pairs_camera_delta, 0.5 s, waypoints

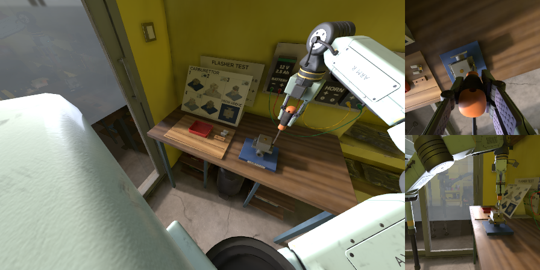R 323 -68 513, 1 71 70, 67 51 -53, 31. Base. Camera 1353, 0 -72 -69

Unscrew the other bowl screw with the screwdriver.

position x=-5 y=+2 z=+3 rotation rx=+0.1 ry=-51.1 rz=-48.6 grip=-9 | base forward=+0 left=+0 turn_left=+0.0
